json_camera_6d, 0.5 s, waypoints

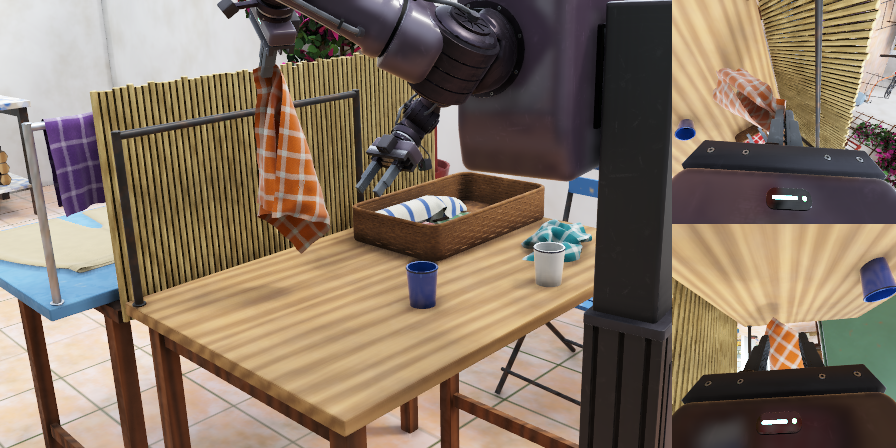R 72 -75 1614, -55 77 -32, 68 18 -71, 41. L -128 -283 1393, -18 64 75, -37 -75 55, 2. Camera 583, -5 -95 -29
{"right": {"position": [0.072, -0.075, 1.614], "rotation": [0.492, 0.612, 0.619, 0.675, 0.181, -0.715], "gripper": 0.041}, "left": {"position": [-0.128, -0.283, 1.393], "rotation": [-0.913, 0.173, -0.370, -0.366, -0.751, 0.550], "gripper": 0.002}}

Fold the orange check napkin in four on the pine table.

{"right": {"position": [0.072, -0.076, 1.614], "rotation": [0.492, 0.612, 0.620, 0.675, 0.181, -0.715], "gripper": 0.041}, "left": {"position": [-0.128, -0.281, 1.393], "rotation": [-0.993, -0.040, -0.107, -0.038, -0.770, 0.637], "gripper": 0.000}}
